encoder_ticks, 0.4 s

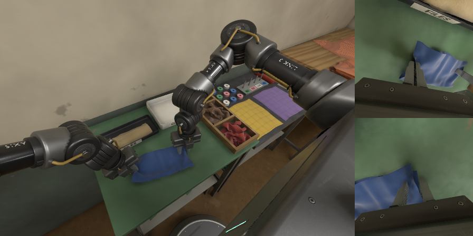R joints 97 8 -119 114 -61 -5 32, 418 -88 14, 0 0 -100, -33 -95 0, 29. L joints 98 29 -124 114 -40 -2 -13, 461 126 23, 0 -34 -94, -7 -94 34, 3. Torso joints 754. Base. Camera 161 175 615, 52 -43 -74, -60 -80 5
3157,2144,690,3351,1349,1995,2412,29,3162,2374,641,3343,1592,2023,1895,3,754,0,0,2048

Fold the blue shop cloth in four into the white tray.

3153,2150,692,3356,1354,1989,2411,29,3162,2374,641,3343,1592,2023,1896,5,754,0,0,2048
